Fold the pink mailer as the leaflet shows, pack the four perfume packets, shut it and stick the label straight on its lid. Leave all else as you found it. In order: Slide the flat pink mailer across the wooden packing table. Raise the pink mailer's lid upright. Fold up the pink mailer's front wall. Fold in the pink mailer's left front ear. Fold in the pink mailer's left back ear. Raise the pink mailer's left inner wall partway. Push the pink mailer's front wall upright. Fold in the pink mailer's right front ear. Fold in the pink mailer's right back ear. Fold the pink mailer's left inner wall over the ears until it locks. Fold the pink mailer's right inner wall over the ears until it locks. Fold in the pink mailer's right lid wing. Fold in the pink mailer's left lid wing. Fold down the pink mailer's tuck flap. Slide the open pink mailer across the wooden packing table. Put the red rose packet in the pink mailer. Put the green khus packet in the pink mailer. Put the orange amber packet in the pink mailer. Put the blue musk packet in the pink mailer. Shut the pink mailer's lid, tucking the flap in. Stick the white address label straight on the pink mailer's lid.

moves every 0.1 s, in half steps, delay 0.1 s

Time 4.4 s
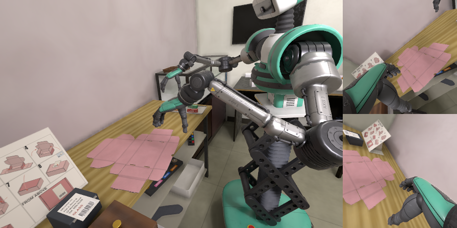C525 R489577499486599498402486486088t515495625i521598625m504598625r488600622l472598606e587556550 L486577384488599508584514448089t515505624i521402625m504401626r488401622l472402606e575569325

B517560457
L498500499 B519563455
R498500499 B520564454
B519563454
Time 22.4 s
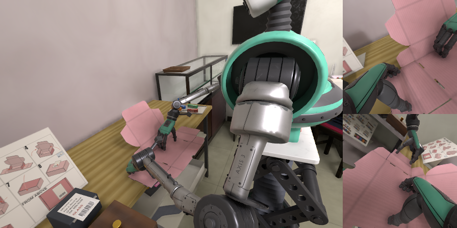C525 R481639449498600501438499422084t516496624i521596625m505594624r488596622l473597606e571567489 L452638396515595527580504441089t515505624i521402625m504401625r487399621l472402606e515585301

R502528505
Rt499503500m499503501
L503520499t500497500i500503500m500503500r497504501l500503501
R502530505t498504501m499504502 L519502503492498494500t500491500i500509500m500509500r499508500l500508503
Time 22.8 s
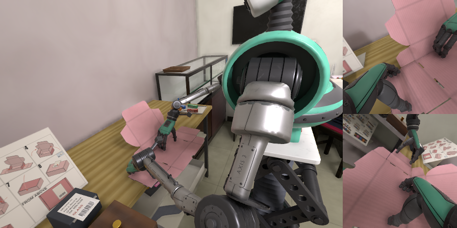C525 R481639449498600501438499422084t516495624i521596625m505594624r488596622l473597606e571567489 L453638396515595527580504441087t515504624i521403625m504402625r487399622l472404606e515585301

R502532505t498505501m499504502 L541482508491498500500t500488500i500512500m500513500r500512500l500512503
R504534506i499501500m498505502 L565478518490498506500t500488500i500512500m500513500r501512500l500506501
Rt497507501m498507502 L580486523491498513500t500499500i500501500m500501500r501509500l500500499
Rt496508501 L589494528491498518500t500488500i500506500m500502500r501509500l499500498
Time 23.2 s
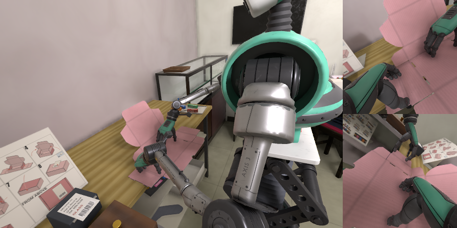C525 R481639449498600500438499422085t517494624i521596625m505593624r488596622l473597606e571567489 L466634398510597521581505441062t515492625i521415625m504415625r487412622l474418611e522587299

Rm497508502 L589496528491496518500t500499500i500502500m500502500r501502500l499494498
Rt496508501 L587496527491496518500t500497500i500505500m500505500r500504500l499498498
Rt496509501m497508502 L584498525493498519500t500497500m500501500l500501499
Rm497509502 L577500521499498524500t501479497i500510499m500504500
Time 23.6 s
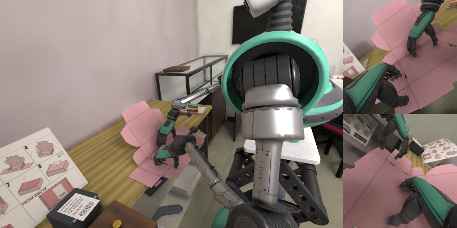C525 R481639449498600500438499422085t516495624i521596625m505594625r488596622l473597606e571567489 L485633403495599515581513443054t515487625i521419625m504418625r487418622l473416609e537593302

Rt496510501 L568504517507500530500t500499500i500501500m500502500
Rt495510502m497509502 L560508515513502536500t500506500i500498500
Rm497510502 L550510512517502538500
Rt495510501 L529508508511502523500i500498500
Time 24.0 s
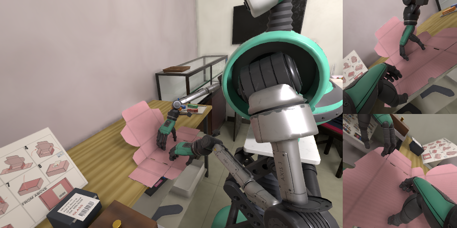C525 R481639449498600500437499422084t516496625i520596625m504594625r488596622l473597606e571567489 L499634407471593523574537444051t515485624i521421625m504420625r487419622l473417609e556592300

Rt495510501m496510501 L508506506
hold
Rm497510501 L492504503
hold
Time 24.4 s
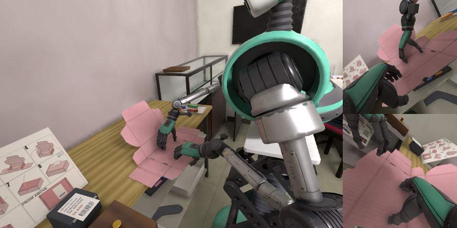C525 R481639449498600500437499422084t516497625i520596625m504595625r488596622l473597606e571567489 L501634407467591525572541444052t515487624i521420625m504420625r487419622l473417609e558591300

Rt495510500m496511501
L492502503
Rt495511500 L489504503
Rm497511501 L489504503
hold
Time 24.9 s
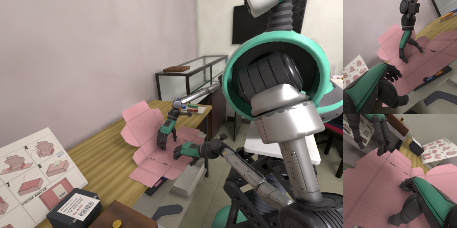C525 R481639449498600500438499422084t515497624i520596625m504595625r488596622l473597606e571567489 L500635407467591524572541444052t515487624i521420625m504420625r487419622l473417609e558591300

hold
Rm496511501
L495506502502500501500
R498532504 L496528503509500509500
Rt494511501m497512501 L496546507512500515500
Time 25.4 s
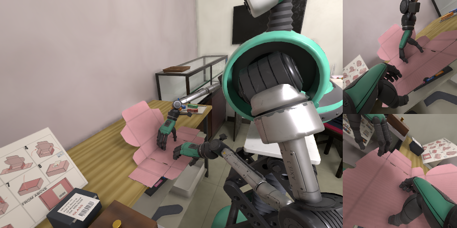C525 R481639449498600500438499422083t515498624i520596625m504596625r488596622l473597606e571567489 L500635407466590526572543445052t515487624i521420625m504420625r487419622l473417609e560591300

R501532503 L482536518508500511500
Rt496509501m498510500 L464508527
Rm498509500 L461474523497502496500e456512507
Rt497507501m499508500 L474450516495504493500e446506492
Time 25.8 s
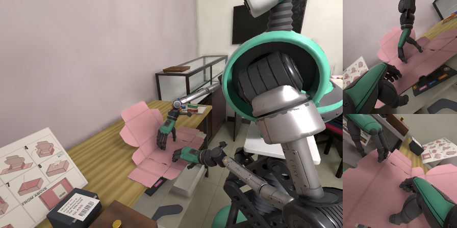C525 R481639449498600501437499422082t514500624i520596625m502599626r488596622l473597606e571567489 L496640411460587530569550447053t515488624i521420625m504420625r487419622l473417609e559593304

Rt497506501m500506500 L476440517493508492500t500497500e442506495
L468444522494510490500t500494500e435508505
Rt497505501m501505501 L459454531490510488500t500492500e423512519
Rt498505501m501504501 L450468537487508486500t500491500e415514535
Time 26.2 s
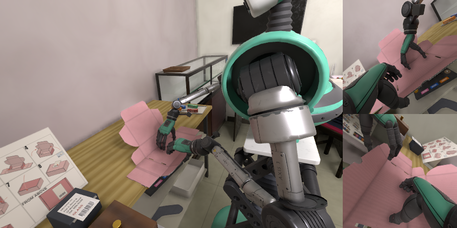C525 R481639449498600501437500422082t514500625i520596625m502599625r488596622l473597606e571566489 L491629414467590528569543441058t515493624i521420625m504420625r487419622l473417609e545595305

Rt500504500i500497500m502501500 L443486541486508484500t501490500
Rt501510500i500494501m502498500 L441500541484510483500t501489500
Rt501518500i500490501m502495500 L441516541484510483500t500488500
Rt501519501m502494501 L448528536486508484500t500487499
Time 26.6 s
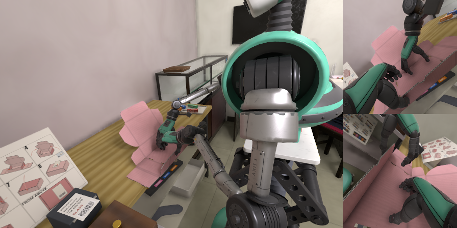C525 R480639449498600501437500422082t515499625i521594625m503598625r488596622l473597606e571566489 L480626421479596520569529433056t515491624i521420625m504420625r487419622l473417609e528597315

Rt501513501i500494501m501496501 L468524524491504491500
Rt501509501i500497501 L486512511
Rt500507501i500498501m501498501
Rt500505500i500499500
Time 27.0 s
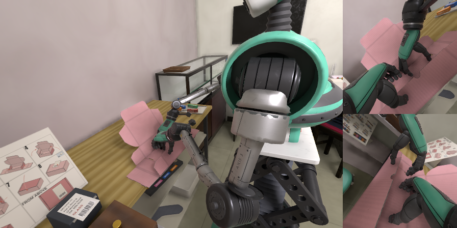C525 R480639449498600501437500422081t515499625i521593626m503598625r488596622l473597606e571567489 L475629425485598515569521430051t515485624i521420625m504420625r487419622l473417609e524597319

Rt500503500i500500499m501499500
Lt501495500
Rt500502501i500501500m501499500 L499502497t500496500i500503500m500503500r500503500l500504500
Rm501498501 L515490472506498505500t500499500i500505500m500505500r500505500l500506500
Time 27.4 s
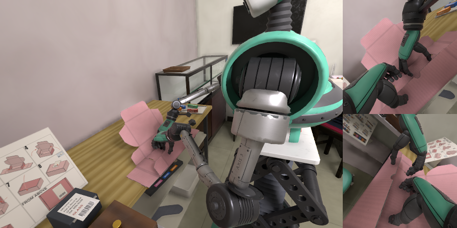C525 R480639449498600501437500422082t515498624i521593625m503597624r488596622l473597606e570567489 L475629425485598515569521431050t515485624i521420625m504420625r487419622l473418609e524597319

Rt500502501 L529482443511496510500t499500500i500505500r500505500l500506500
Rt500501500i500502500 L527498422504500505500t499501500i500505500m500505500r500505500l500505500
L509522412497504496500i500505500m500505500r500505500
L478540417496508495500t500496500i500502500m500501500
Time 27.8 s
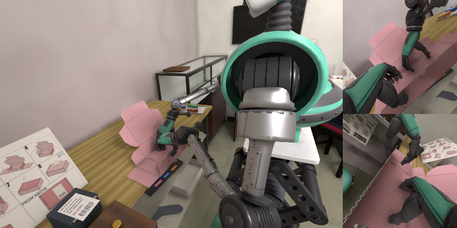C525 R480639449498600501437500422082t515498624i521593626m503597625r488596622l473597606e570567489 L481628412481596519568527432044t515485624i521426625m504426625r487426622l473425609e530592302

L452542435496510495500t501481497i500508498m500503499
L439524475498504490500t500498500i500501500m500501500e447470482
L437502517499494484500t500502501
L448488545498490481500t500490498i500504499m500502499r500504500l500505500
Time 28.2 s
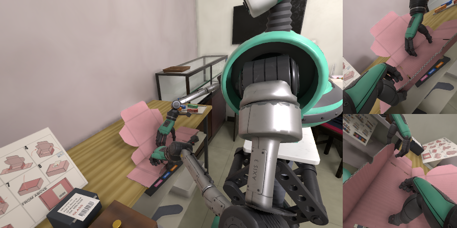C525 R480639449498600501437499422082t515498624i521593626m503597625r488596622l473597606e571567489 L471634401487598518567522429034t516479624i521431625m504429625r487429622l473426609e521586297

L466482561498488479500t502471492i500512497m500506498
L490484567498490481500t503469490i500513496m500506498
L514492565498492486500t500509503i500493502m500498502r500497500l500497500
L534502556498496490500t499524506
